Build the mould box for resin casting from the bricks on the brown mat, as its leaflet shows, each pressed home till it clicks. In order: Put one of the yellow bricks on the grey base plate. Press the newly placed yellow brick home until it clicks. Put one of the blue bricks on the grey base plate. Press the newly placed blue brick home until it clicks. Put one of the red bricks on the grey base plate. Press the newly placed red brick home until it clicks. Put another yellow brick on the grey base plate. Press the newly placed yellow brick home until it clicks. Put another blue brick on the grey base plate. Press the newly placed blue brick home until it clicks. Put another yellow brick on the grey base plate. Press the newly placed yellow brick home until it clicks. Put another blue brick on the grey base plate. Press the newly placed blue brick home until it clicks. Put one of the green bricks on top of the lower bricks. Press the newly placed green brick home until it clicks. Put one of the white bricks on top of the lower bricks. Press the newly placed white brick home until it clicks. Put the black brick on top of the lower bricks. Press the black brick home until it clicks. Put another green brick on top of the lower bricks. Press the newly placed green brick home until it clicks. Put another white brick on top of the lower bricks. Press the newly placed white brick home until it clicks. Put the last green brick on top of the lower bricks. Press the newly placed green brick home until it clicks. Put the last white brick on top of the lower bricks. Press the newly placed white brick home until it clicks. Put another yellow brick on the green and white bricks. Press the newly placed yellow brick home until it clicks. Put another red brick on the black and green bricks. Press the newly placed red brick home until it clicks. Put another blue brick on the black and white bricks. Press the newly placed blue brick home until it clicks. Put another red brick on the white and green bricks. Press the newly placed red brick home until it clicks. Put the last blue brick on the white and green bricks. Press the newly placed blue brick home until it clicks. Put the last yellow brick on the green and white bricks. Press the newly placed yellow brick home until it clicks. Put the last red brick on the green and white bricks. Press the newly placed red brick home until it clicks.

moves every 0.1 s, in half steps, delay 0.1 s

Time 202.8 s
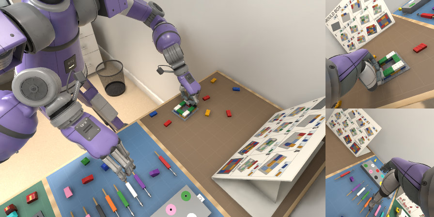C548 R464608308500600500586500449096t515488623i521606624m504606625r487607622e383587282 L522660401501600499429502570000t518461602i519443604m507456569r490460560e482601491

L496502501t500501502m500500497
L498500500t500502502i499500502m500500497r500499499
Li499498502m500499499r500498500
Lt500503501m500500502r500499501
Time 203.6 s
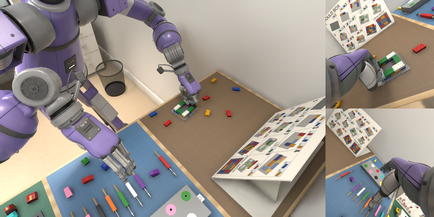C548 R464608308500600500586500449096t515488623i521606624m504606625r487607622e383587282 L521660402500600500429500570000t518464605i519443606m507457568r490459561e483601490

L507470496500510500500t498516501i498483501m500501504r500501505
L516468488500526500500t499515500i498486500m500500505
L528480481500546500500t499509500
L537492475500562500500t500504500
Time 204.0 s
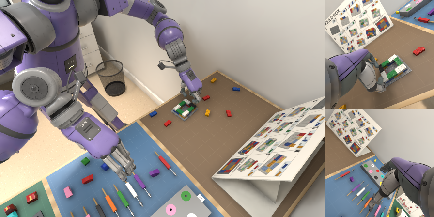C548 R464608308500600500586500449096t515488623i521606624m504606625r487607622e383587282 L523654400500600500438500578024t516480607i516425608m507457573r490460566e487596490

L544498471500570500500t500502500i500499500
L546498468500574500500
L546500468500574500500
L542504469498572500500
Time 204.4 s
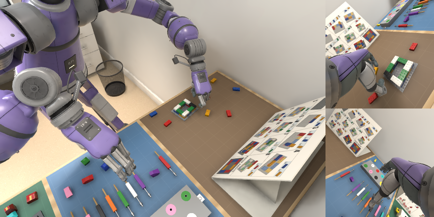C548 R464608308500600500586500449096t515488623i521606624m504606625r487607622e383587282 L532654395500600501477499597028t516483607i516423608m507457574r490460566e494596483

L538512470498568500500
L533522474500560500500
L524532480500546500500
L516540488500530498500
